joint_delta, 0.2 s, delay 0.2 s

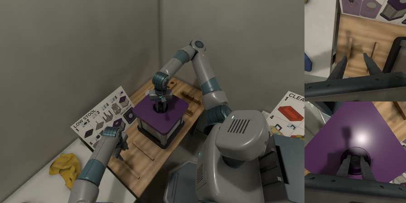R joints 128 64 -110 137 -69 89 144, 396 -307 236, 0 0 -100, 96 27 0, 34. L joints 108 15 -108 103 -76 74 -101, 550 1 141, 0 0 -100, -7 -100 0, 60. Torso joints 596. Base. Camera 260 227 1018, 21 -58 -79, -96 -28 -5

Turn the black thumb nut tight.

R501499497499500498561466 B500500500
